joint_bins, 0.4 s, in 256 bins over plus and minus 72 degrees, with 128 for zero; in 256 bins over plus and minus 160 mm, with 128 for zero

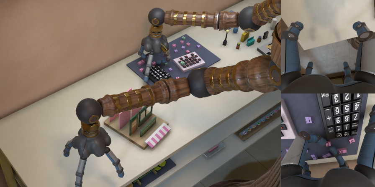R joints 54 37 -73 70 35 -84 5, 684 -392 16, 0 0 -100, 99 10 0, 21, tips 0 -20 163, 146 0 158, 0 20 163, -143 0 160. L joints -43 45 87 98 -45 -98 39, 630 358 157, 0 0 -100, 0 -100 0, 195, tips 0 110 179, 110 0 179, 0 -110 179, -110 0 179. Torso joints 532. Base. Camera 151 1156 1469, 25 -65 -72, -92 -39 3

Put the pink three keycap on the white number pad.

128 128 128 128 128 128 128 15 128 132 128 128 128 128 128 124 128 129 128 130 128 128 128 128 128 128 128 255 128 128 128 128 128 128 128 128 128 128 128 128 128 128 128 128
